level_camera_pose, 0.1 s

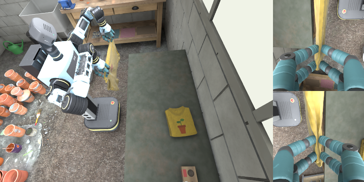R -291 695 552, 15 99 0, 99 -15 -2, 0, tips 19 -10 129, 19 7 128, -19 9 129, -19 -9 129. L -288 694 903, 15 99 0, -99 15 1, 0, tips 18 11 129, 19 -6 128, -19 -8 129, -19 8 129. Base. Camera 1805, -10 86 50, 99 11 0
R427674388515599500599485498000t500500500i500500500m500500500r500500500 L428674476515599500401515501000t500500500i500500500m500500500r500500500 B500500500

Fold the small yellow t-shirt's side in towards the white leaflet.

R427675388515599500599485499000t500523486i500467475m500465474r500535474 L428675476515599500401515501000t500476486i500533474m500535474r500465474
